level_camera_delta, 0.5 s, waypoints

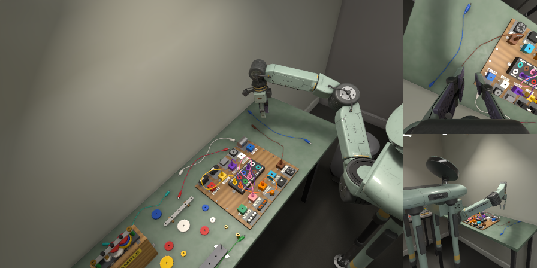R 182 933 963, 13 99 -5, -27 -1 -96, 24. Base. Camera 1129, -10 73 67, 99 14 0

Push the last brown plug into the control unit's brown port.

R480592573508555513500 B500500500
